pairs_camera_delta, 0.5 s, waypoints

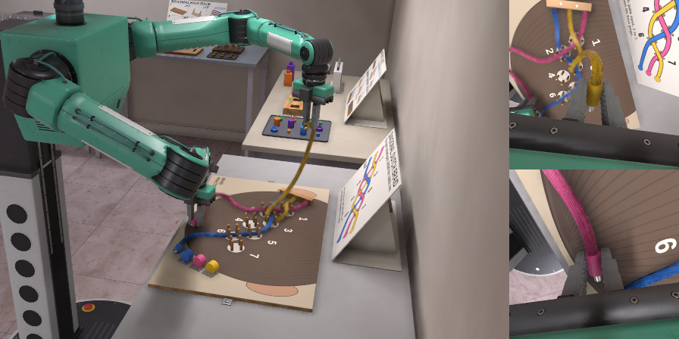R -178 155 1700, -5 91 42, 93 19 -31, 17. L 161 -134 1637, -4 90 42, 76 30 -57, 17. Base. Camera 882, 5 -90 -42

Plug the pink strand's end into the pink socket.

R: position x=+9 y=-33 z=-18 rotation rx=-0.1 ry=-0.5 rz=-0.1 grip=-17 | L: position x=+0 y=+0 z=+0 grip=-17 | base forward=+0 left=-1 turn_left=+0.0
